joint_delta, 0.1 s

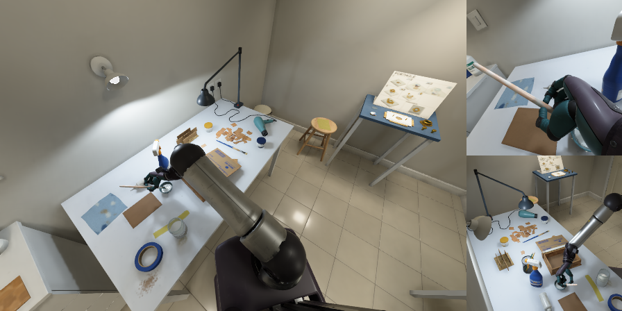R joints -38 70 -9 75 -67 -50 109, 506 499 113, -46 69 -57, 84 55 0, 0, tips 19 36 106, 19 56 107, 6 45 63, -10 43 55, -22 42 51. Torso joints 727. Base. Camera 19 140 849, 64 -14 -76, -21 -98 0

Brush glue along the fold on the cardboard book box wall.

R499506500497508501492501t502514493i502486491m500500500r500500500l500500500 B500500500
